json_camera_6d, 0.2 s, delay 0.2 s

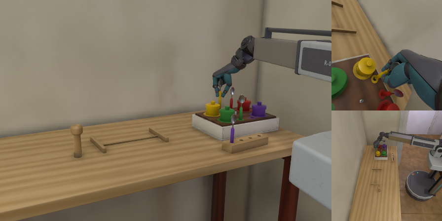R 227 -69 1526, -2 96 26, -86 -15 49, 1, tips 14 39 121, 24 58 122, 6 51 122, -8 29 64, -17 31 56. Base. Camera 464, 2 -97 -26
{"arm": {"position": [0.227, -0.069, 1.526], "rotation": [-0.510, 0.215, -0.833, -0.860, -0.153, 0.487], "gripper": 0.001, "thumb": [0.014, 0.039, 0.121], "index": [0.024, 0.058, 0.122], "middle": [0.006, 0.051, 0.122], "ring": [-0.008, 0.029, 0.064], "little": [-0.017, 0.031, 0.056]}, "base": [0.000, 0.000, 0.000]}

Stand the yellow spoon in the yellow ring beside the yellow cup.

{"arm": {"position": [0.228, -0.051, 1.531], "rotation": [-0.510, 0.216, -0.833, -0.860, -0.153, 0.487], "gripper": 0.000, "thumb": [0.016, 0.050, 0.117], "index": [0.022, 0.048, 0.119], "middle": [0.006, 0.048, 0.120], "ring": [-0.008, 0.029, 0.063], "little": [-0.017, 0.031, 0.057]}, "base": [0.000, 0.000, 0.000]}
